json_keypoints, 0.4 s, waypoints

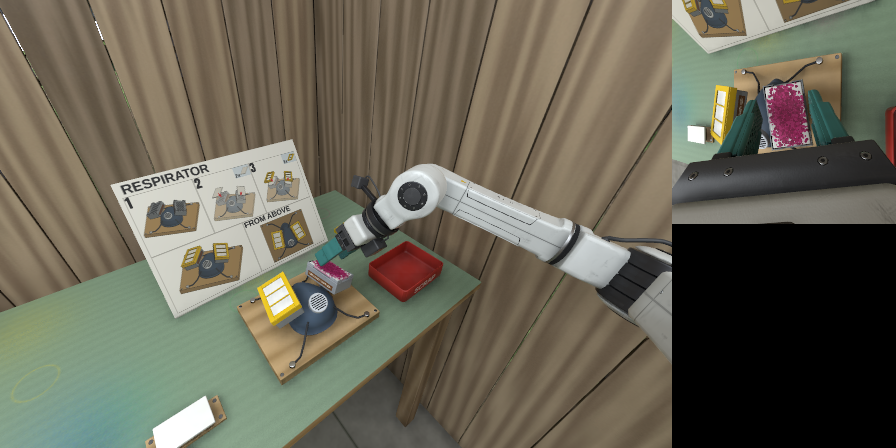R 802 -206 135, 59 27 -76, -2 -94 -34, 54. Base. Camera 500 129 527, 54 -61 -57, -75 -66 0
{"arm": {"points": [731.6, -237.7, 226.3, 803.0, -170.6, 147.7, 801.5, -240.5, 122.0]}, "base": [0.0, 0.0, 0.000]}

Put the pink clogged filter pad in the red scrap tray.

{"arm": {"points": [731.4, -232.1, 210.1, 802.8, -164.9, 131.4, 801.4, -234.8, 105.7]}, "base": [0.2, -0.1, 0.000]}
